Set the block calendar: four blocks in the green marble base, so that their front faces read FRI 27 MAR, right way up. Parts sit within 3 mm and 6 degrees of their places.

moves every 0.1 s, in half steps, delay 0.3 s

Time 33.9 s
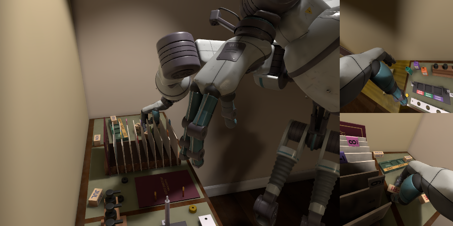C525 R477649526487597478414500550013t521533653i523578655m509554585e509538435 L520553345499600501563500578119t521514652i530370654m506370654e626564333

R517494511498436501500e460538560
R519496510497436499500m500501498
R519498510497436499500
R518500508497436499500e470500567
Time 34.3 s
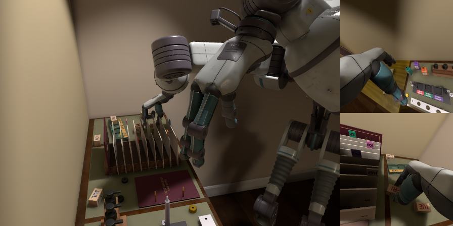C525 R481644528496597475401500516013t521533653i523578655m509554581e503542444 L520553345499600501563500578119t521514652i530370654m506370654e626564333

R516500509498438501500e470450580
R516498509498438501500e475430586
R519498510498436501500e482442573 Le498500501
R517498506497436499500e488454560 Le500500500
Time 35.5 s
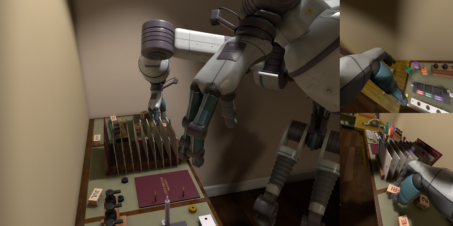C525 R494644533523597490461500408014t521533653i523578655m509555579e492532474 L520553345499600501563500578119t521514652i530370654m506370654e626564333

R500520500
hold
R500500500t502509498m500501500
hold
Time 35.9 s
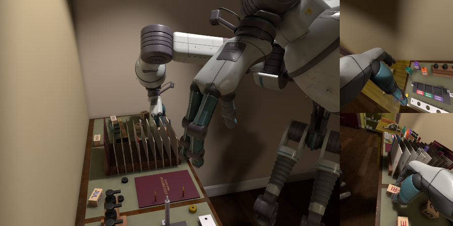C525 R496651533526596494481499402014t521533653i523578655m509555579e491537475 L520553345499600501563500578119t521514652i530370654m506370654e626564333

Rt502507499i501493498
Rt500502500i500498500
Rt499500500i500501500m500499500
Rt499500500
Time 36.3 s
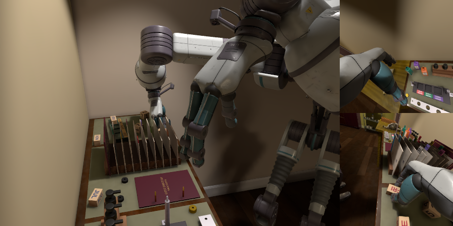C525 R496652533526596494480499402014t521533653i523578655m509556579e491538475 L521553345499600501563500578119t521514652i530370654m506370654e626564333

Rt500499500i500501500
hold
Rt500497500i500503500
Rt500493499i499508499m500500502
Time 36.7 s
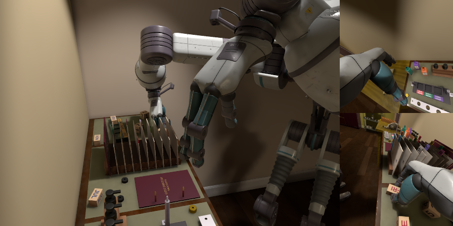C525 R496652533526596494480499402016t521531653i523579656m509555579e491538475 L520553345499600501563500578119t521514652i530370654m506370654e626564333

Rt500493500i499510499m500500507
Rt500496500i499507500m500501509
Rt501500500m500500508
Rt500502500m499500507
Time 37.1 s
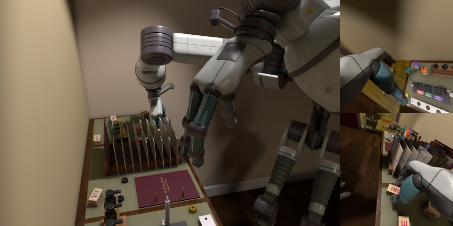C525 R495652533526596494480499402023t521527653i523585655m509555580e491538475 L520553345499600501563500578119t521514652i530370654m506370654e626564333

Rt500503500m499499505
Rt500502500i500499499m500500502
Rm500500501
Rm500500501
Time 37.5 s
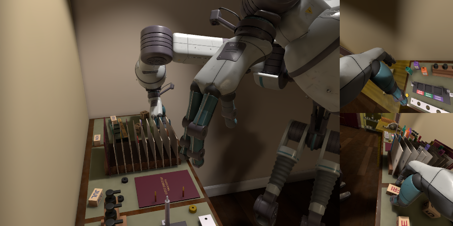C525 R496652533526596494480499402027t521525653i522590655m509555591e491538475 L520553345499600501563500578119t521514652i530370654m506370654e626564333

hold
R500496500t500498500i499503500
R501478502t500494500i499506500
R500460504500504500500t500491500i499509500
R498454511500518496500t500489500i500510500
R496460518500536494500t500489500i500511500
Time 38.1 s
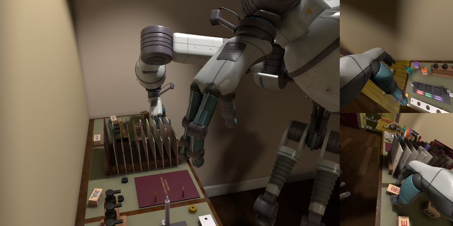C525 R495652533526596494480499402026t521526653i522591654m508554593e491537475 L520553345499600501563500578119t521514652i530370654m506370654e626564333

R497474520497550493500t500489500i500511500
R501488515495558491500i500507500
R502498510495560491500
R503502507493560492500
